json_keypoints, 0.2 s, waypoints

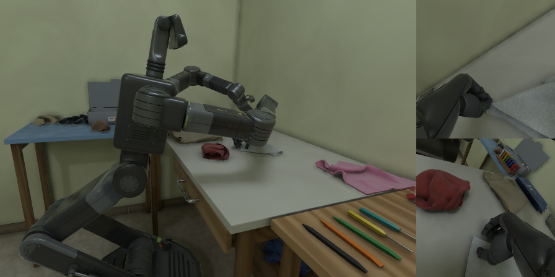R 449 113 823, 3 -3 -100, -74 68 -5, 29, tips 15 24 124, 21 69 125, 4 68 125, -13 69 122, -27 71 110. L 550 296 865, 0 0 -100, -92 -39 0, 0, tips 14 -45 123, 21 -49 125, 4 -48 125, -13 -47 122, -28 -49 110. Base. Camera 105 -900 1139, 17 95 -26, 99 -17 4
{"right": {"points": [445.2, 116.7, 942.5, 467.1, 96.1, 823.8, 431.0, 129.2, 821.5], "thumb": [15.0, 24.4, 124.3], "index": [20.7, 68.6, 125.4], "middle": [4.2, 68.4, 124.9], "ring": [-12.7, 69.0, 121.9], "little": [-27.5, 71.3, 109.5]}, "left": {"points": [549.5, 296.4, 984.6, 540.6, 291.9, 864.6, 558.9, 299.8, 864.6], "thumb": [13.6, -44.6, 122.9], "index": [21.4, -48.9, 125.2], "middle": [4.1, -47.7, 124.5], "ring": [-12.6, -46.8, 121.8], "little": [-27.6, -48.6, 109.7]}, "base": [0.0, 0.0, 0.000]}

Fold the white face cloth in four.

{"right": {"points": [443.8, 117.5, 940.7, 466.8, 96.1, 822.4, 430.9, 129.1, 819.5], "thumb": [15.3, 24.2, 123.8], "index": [20.6, 68.9, 125.9], "middle": [4.2, 68.5, 124.8], "ring": [-12.8, 69.1, 121.9], "little": [-27.4, 71.5, 109.5]}, "left": {"points": [549.5, 296.3, 984.6, 540.6, 291.9, 864.6, 559.0, 299.8, 864.6], "thumb": [19.4, -72.5, 107.9], "index": [18.9, -30.8, 116.7], "middle": [4.8, -40.5, 120.2], "ring": [-12.6, -46.7, 121.8], "little": [-27.5, -48.6, 109.7]}, "base": [-0.2, 0.1, 0.000]}
